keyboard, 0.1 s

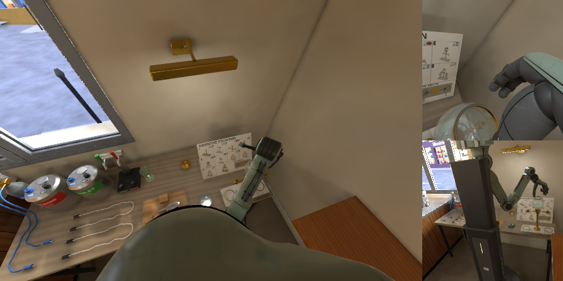R 252 624 393, -1 100 -4, 58 4 81, 94, tips 19 -1 148, 31 113 150, 8 113 150, -13 48 80. Base. Head -18 50. Camera 1042, 0 77 64, 100 0 0

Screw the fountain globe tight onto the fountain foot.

> a1 s1 q4 x1
